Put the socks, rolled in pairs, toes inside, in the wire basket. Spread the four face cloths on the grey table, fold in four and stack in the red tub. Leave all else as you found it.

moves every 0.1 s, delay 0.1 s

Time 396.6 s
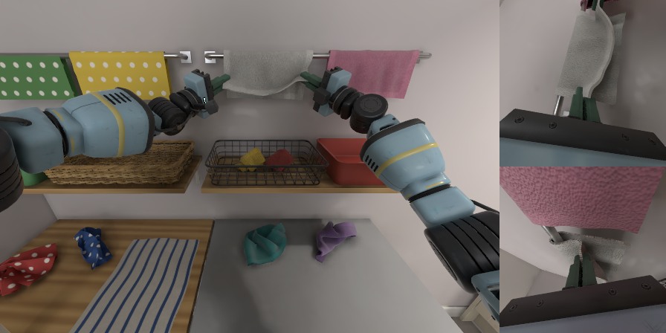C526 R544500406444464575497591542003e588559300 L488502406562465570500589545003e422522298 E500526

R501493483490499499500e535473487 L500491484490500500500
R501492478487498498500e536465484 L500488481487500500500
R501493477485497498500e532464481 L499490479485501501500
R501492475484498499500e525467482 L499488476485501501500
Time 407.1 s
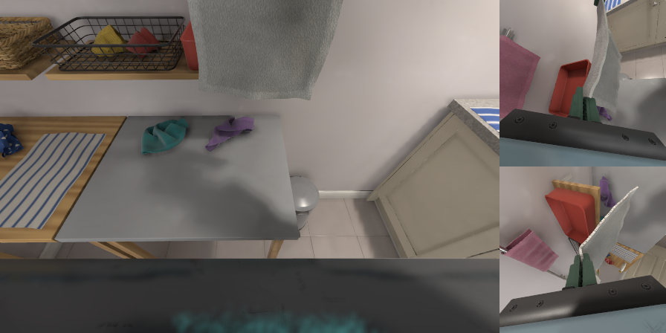C552 R539507355439557555500569428003e621516281 L480507356562557554499569428003e390501280 E500552

R499539509496500500500 L497540509496500500500
R499536507497500500500 L497537507497500500500
R498535505497500500500 L498534505497500500500e497510503
R498534504497500500500 L499533504497499500500
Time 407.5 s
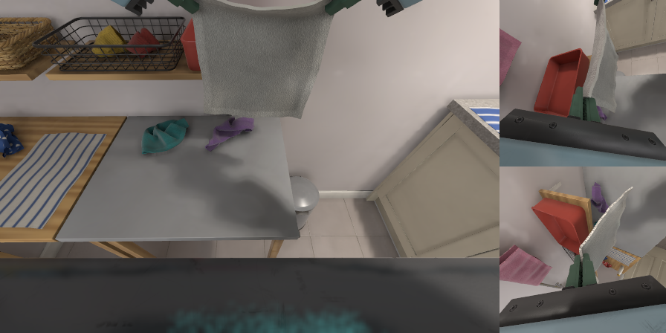C552 R539524359439559552499565424003e623523283 L479524360562560551499566424003e388508283 E500552

R499533504e503511500 L498533504497500500500
R499533504498500500500e503509499 L498533504498500500500
R498535504 L498535504498500500500
R498536504498499500500 L498536504498500500500
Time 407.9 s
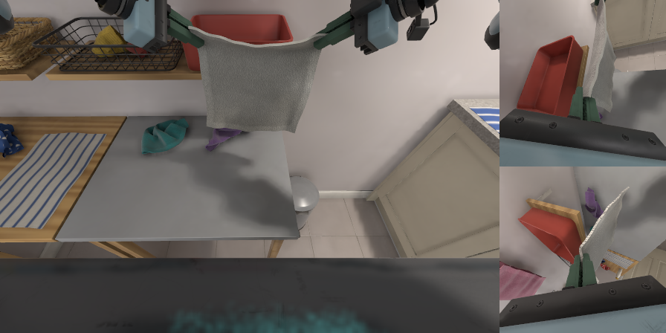C552 R538539362439561550499563422003e624529283 L479539362562562549499563422003e387513284 E500552

R498536503497500500500 L497536504498500500500
R498535503 L498535503498500500500
R498535502498500500500 L499535503498500500500
R499535502e500511501 L499535502
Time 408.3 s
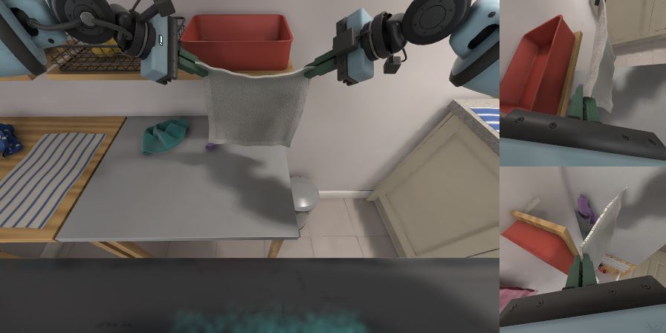C552 R537555363439563548499561420003e624536284 L478555363562563547499560420003e386519286 E500552

R499534502498500500500 L499534502498500500500
R499531501498500500500 L499531501
R499531499498500500500 L499531500498500500500e501508503
R500529496500500500500 L500529496500500500500
